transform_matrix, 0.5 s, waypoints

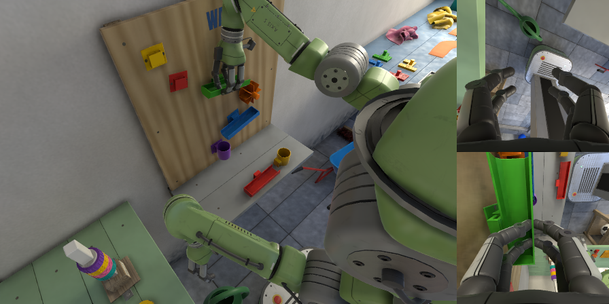R 605 -12 1120, 3 17 -99, -100 1 -3, 0, tips 19 -6 145, 18 6 146, -18 6 145, -18 -6 145. L 308 304 847, -16 -8 -98, 33 -94 2, 60, tips 19 38 146, 18 -38 146, -18 -38 146, -18 38 147. Base. Camera 101 379 1559, 52 -39 -76, -65 -76 -5
right matrix: -0.004 -1.000 0.030 0.605 -0.986 0.009 0.167 -0.012 -0.167 -0.029 -0.986 1.120; gripper: 0.000; thumb: 0.019 -0.006 0.145; index: 0.018 0.006 0.146; middle: -0.018 0.006 0.145; ring: -0.018 -0.006 0.145
left matrix: 0.929 0.332 -0.162 0.308 0.323 -0.943 -0.079 0.304 -0.179 0.022 -0.984 0.847; gripper: 0.060; thumb: 0.019 0.038 0.146; index: 0.018 -0.038 0.146; middle: -0.018 -0.038 0.146; ring: -0.018 0.038 0.147
base: 0.000 0.000 0.000

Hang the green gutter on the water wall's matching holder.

right matrix: -0.005 -1.000 0.029 0.605 -0.986 0.009 0.167 -0.011 -0.168 -0.027 -0.985 1.115; thumb: 0.019 0.025 0.124; index: 0.018 -0.038 0.110; middle: -0.018 -0.035 0.112; ring: -0.018 0.036 0.111
left matrix: 0.929 0.332 -0.161 0.308 0.323 -0.943 -0.079 0.304 -0.178 0.021 -0.984 0.847; ring: -0.018 0.037 0.147
